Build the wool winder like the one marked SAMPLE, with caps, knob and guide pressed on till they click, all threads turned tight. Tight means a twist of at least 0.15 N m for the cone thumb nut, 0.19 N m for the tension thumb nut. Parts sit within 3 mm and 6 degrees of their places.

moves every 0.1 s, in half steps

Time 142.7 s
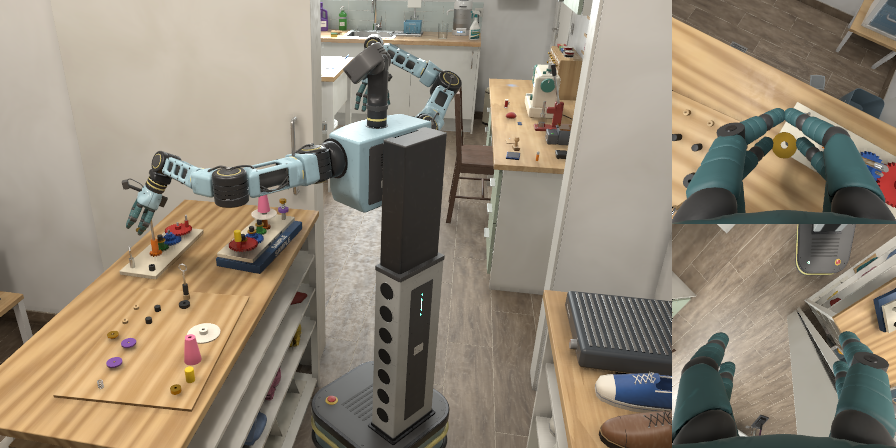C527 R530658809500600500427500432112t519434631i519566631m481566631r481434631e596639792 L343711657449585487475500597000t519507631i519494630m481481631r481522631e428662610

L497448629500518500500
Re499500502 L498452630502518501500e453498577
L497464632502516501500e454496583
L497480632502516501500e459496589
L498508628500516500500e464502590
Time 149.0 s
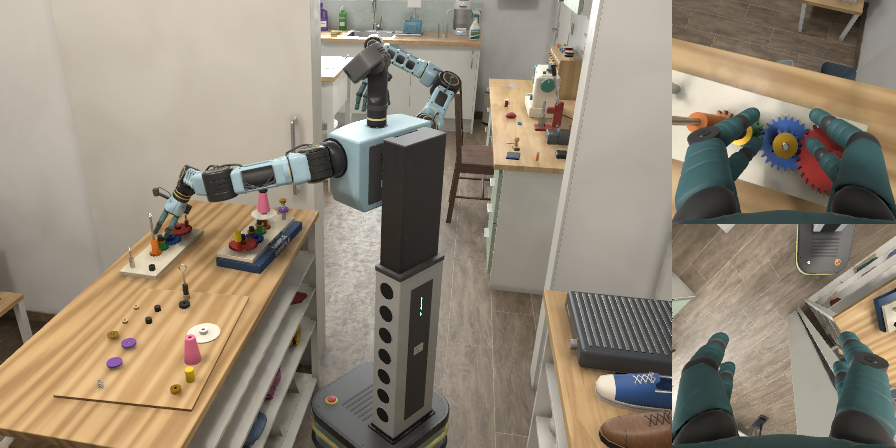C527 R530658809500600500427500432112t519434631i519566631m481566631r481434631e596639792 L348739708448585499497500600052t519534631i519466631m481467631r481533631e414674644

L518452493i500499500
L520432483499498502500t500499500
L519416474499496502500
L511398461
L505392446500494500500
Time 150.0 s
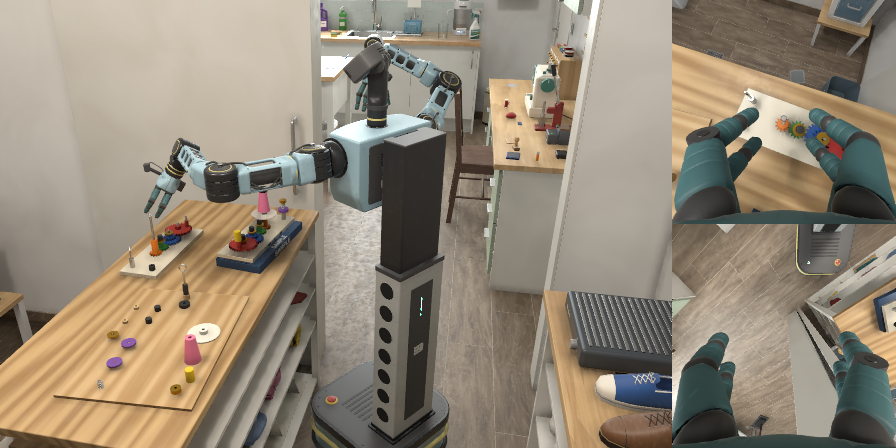C527 R531658809500600500426500432112t519434631i519566631m481566631r481434631e596639792 L350709683446584494488499599051t519534631i519466632m481467631r481534631e420664623

L495502365498484503500
L495516365498484503500
L494526366498486503500
L494532366499486502500
L496534368499486502500e550492445
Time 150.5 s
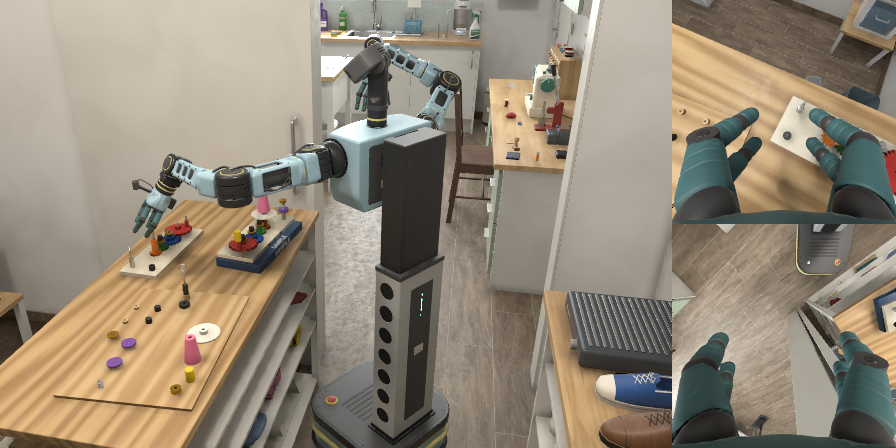C527 R530658809500600500426500432112t519434631i519566631m481566631r481434631e596639792 L348714655445583488478500598051t519534631i519466632m481467631r481534631e430661607

L496534368498484503500e547494453
L497534366498484503500e546496457
L497536366498484503500
L496536368500486503500
L496536368499486504500
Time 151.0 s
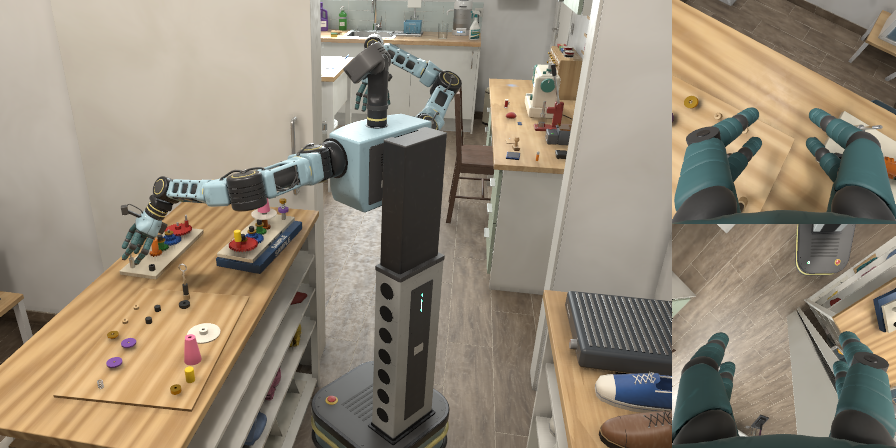C527 R530658809500600500426500432112t519434631i519566631m481566631r481434631e596639792 L347722627445581481467500595051t519534631i519466632m481467631r481534631e440660598

L496534368499486504500
L496534368498484503500
L496534368498484503500e519504487
L496534368498484503500e510506493
L496536368498486503500
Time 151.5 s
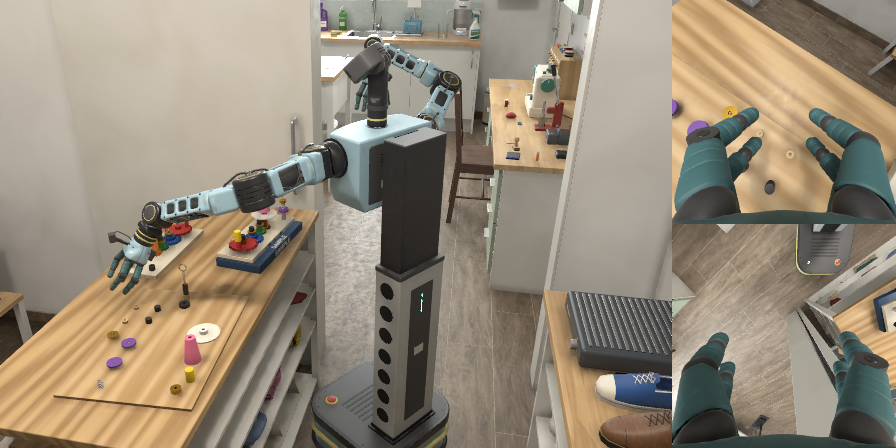C527 R530658809500600500426500432112t519434631i519566631m481566631r481434631e596639792 L345730599446580475457500590051t519534631i519466632m481467631r481534631e445659595

L497540373498486503500
L497542379498486503500
L497544393498488503500
L496542410498490503500
L499532434
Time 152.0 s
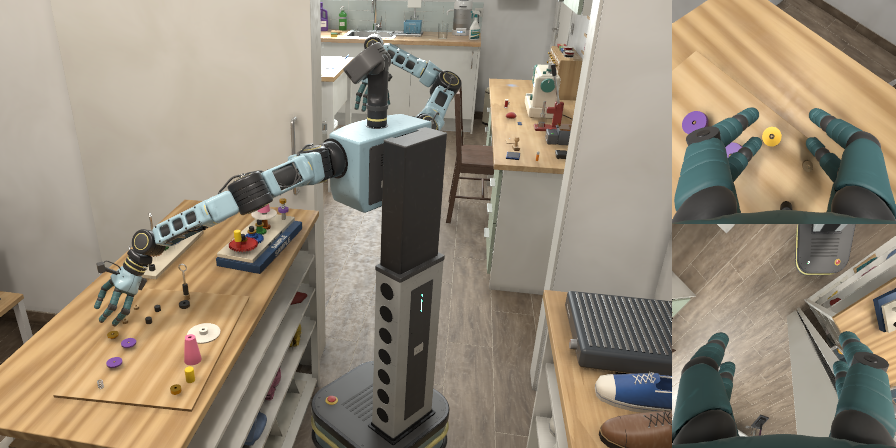C527 R530658808500600500426500432112t519434631i519566631m481566631r481434631e596639792 L344739576447579469450500586051t519534631i519466632m481467631r481534631e442661597

L501522458499496502500
L501512478
L503504490
hold
hold
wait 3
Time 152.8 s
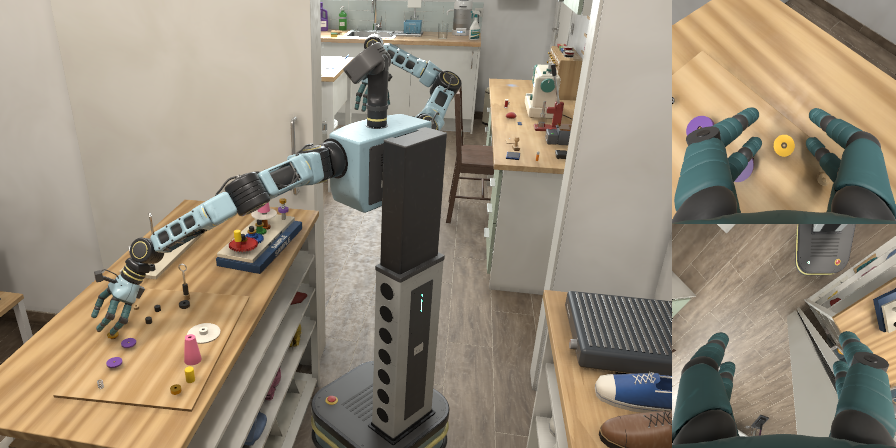C527 R530658809500600500426500432112t519434631i519566631m481566631r481434631e596639792 L344741571447579468449500586051t519534631i519466632m481467631r481534631e440662598

L503496502
hold
hold
hold
L503506500500498500500t500495500i500505500m500505500r500495500
L503516500
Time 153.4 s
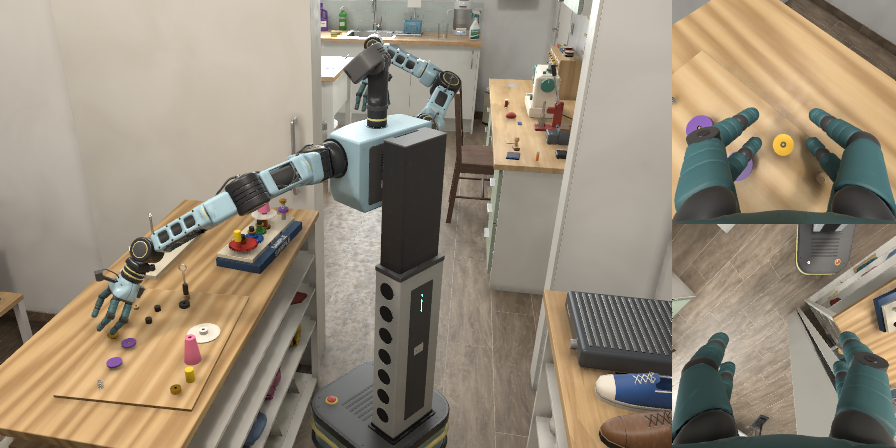C527 R530658809500600500426500432112t519434631i519566631m481566631r481434631e596639792 L344741572447579468448500586050t519533631i519467632m481467631r481533631e440662598

L504530501t500495500i500505500m500505500r500495500
L504536501t500495500i500506500m500505500r500495500
L503532500t500495500i500506500m500505500r500494500
L503524500t500495500i500506500m500505500r500494500
Lt500495500i500506499m500505500r500494499
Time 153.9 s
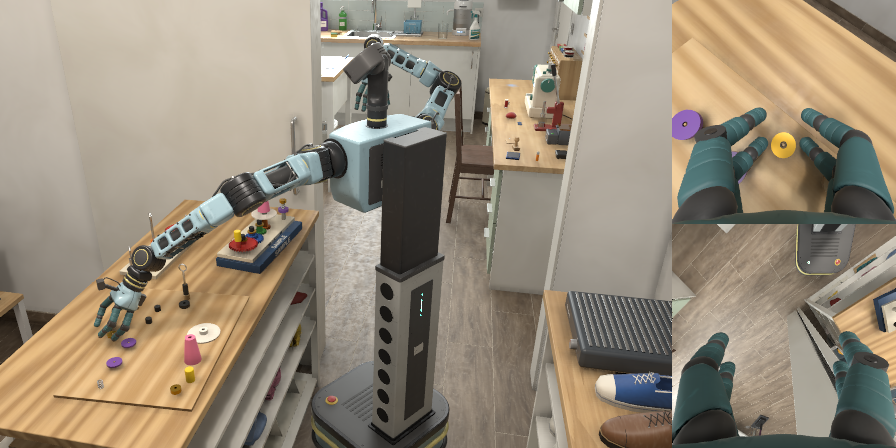C527 R530658809500600500426500432112t519434631i519566631m481566631r481434631e596639792 L344748572447579468448500585035t519525631i519474632m481474631r481526631e437663601

Lt500495500i500506500m500505500r500494500
Lt500495500i500506500m500505500r500494500
L503498500500498500500t500495500i500505500m500505500r500495500
Lt500495500i500506500m500501500r500500499
L503498500500500500500t500495500i500506499m500500499r500501499
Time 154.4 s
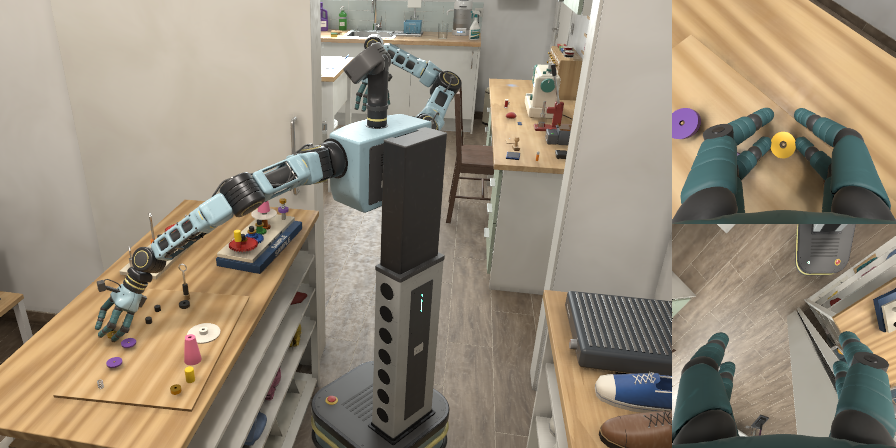C527 R530658808500600500426500432112t519434631i519566631m481566631r481434631e596639792 L344749572447579467447500585019t519517631i519482631m481478632r481521632e437664601

Lt500495500i500506499
L503498500500500500500t500495500i500505500
Lt500495500i500505500
Lt500495500i500504500m500499500
Lt500495500i500505500
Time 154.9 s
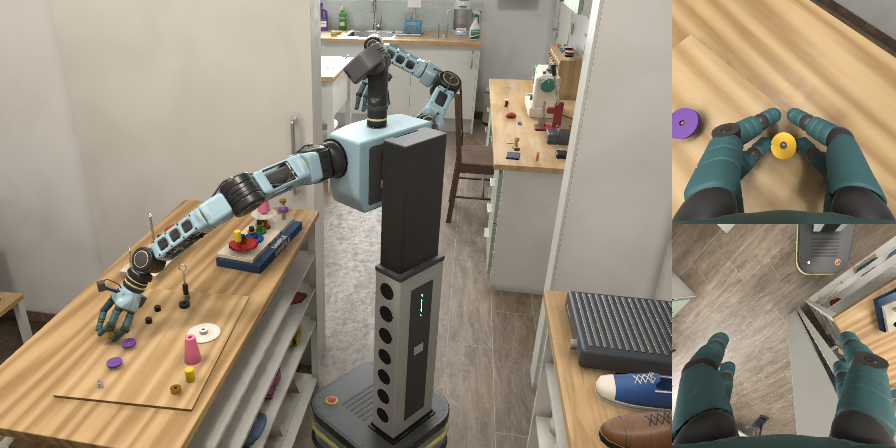C527 R530658808500600500426500432112t519434631i519566631m481566631r481434631e596639792 L344749572448579467447500585004t519510631i519490631m481478631r481522631e437664601

Lt500495500i500505500
Lt500496500
Lt500498499i500502499m500503500r500497500
L503492500t500495497i500508496m500509498r500491498
L503484500t500498499i500503499m500504500r500496500
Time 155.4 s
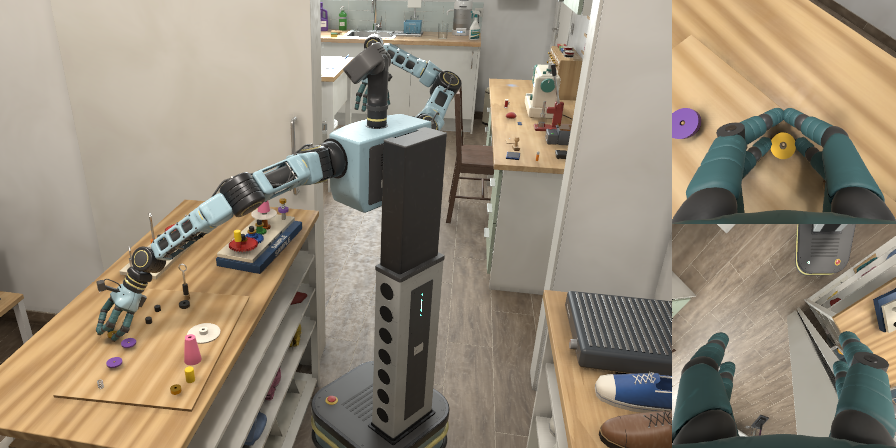C527 R530658808500600500426500432112t519434631i519566631m481566631r481434631e596639792 L344748572448579467447500585000t519506630i519493631m481479631r481520631e437664601

L503472500i500503499m500501500r500498500
L503464500t500497499i500505498m500503499r500496499e519494484
L503464500e517496483
L503470500m500504499e515496486
Le508498493
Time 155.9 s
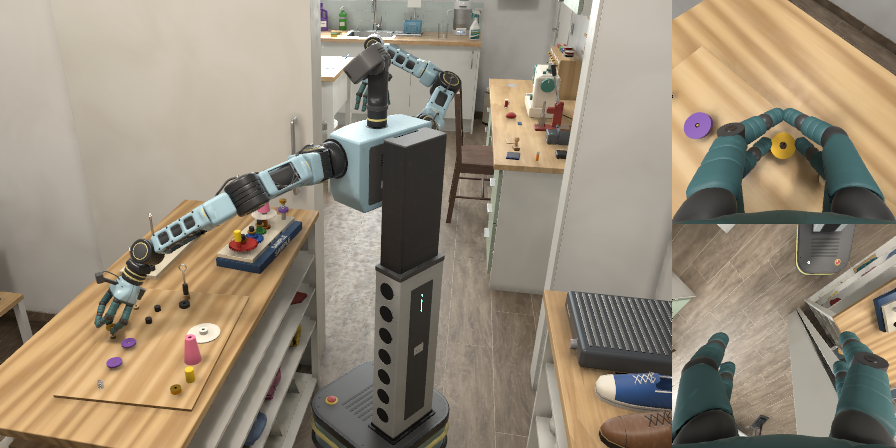C527 R530658808500600500427500432112t519434631i519566631m481566631r481434631e596639792 L345742572448579467447500585000t519506631i519493631m481479631r481520631e440662598

hold
L502496501
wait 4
Lt500498499i500504498
hold
hold
hold
L507492508500502500500
